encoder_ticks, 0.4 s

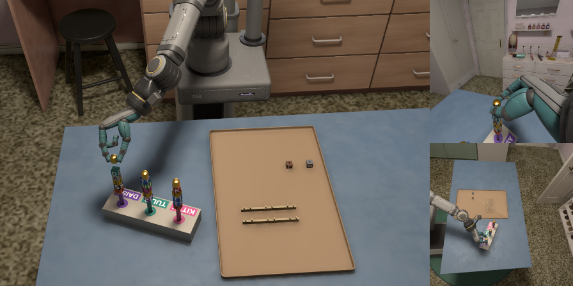R joints -1 25 -22 92 127 -26 -43, 602 -244 1040, 71 -7 -71, -9 -100 0, 4, tips 14 26 105, 13 49 105, 6 37 56. Torso joints 514. Base. Camera 1371 -81 1852, -70 5 -71, 8 100 0
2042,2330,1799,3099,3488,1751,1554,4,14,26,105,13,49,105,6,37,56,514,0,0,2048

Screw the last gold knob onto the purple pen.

2038,2339,1792,3106,3475,1760,1575,0,14,32,103,14,44,104,6,37,56,514,0,0,2048
